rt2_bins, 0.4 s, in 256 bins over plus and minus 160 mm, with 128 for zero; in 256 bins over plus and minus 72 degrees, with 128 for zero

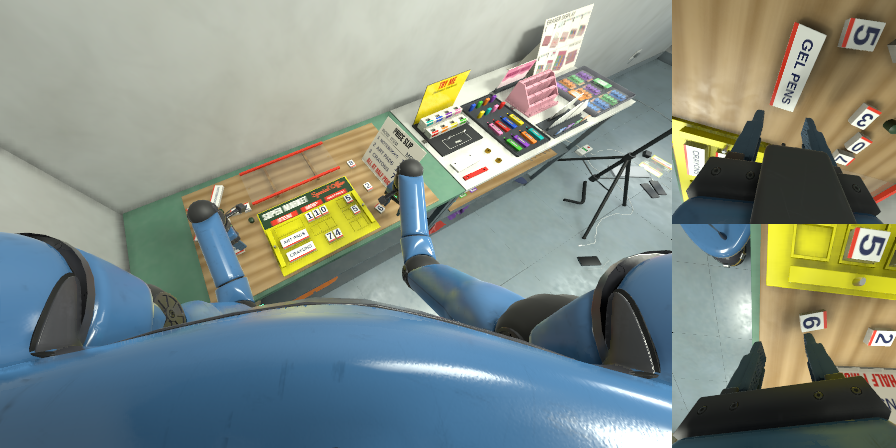R 560 -215 890, 1 0 -100, 69 73 0, 54. L 400 379 887, 3 -5 -100, 77 64 -1, 54. Base. Camera 93 2 1667, 44 1 -90, 3 -100 0

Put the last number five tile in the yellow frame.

0 128 128 128 128 128 128 109 115 206 128 131 130 132 109 128 128 128
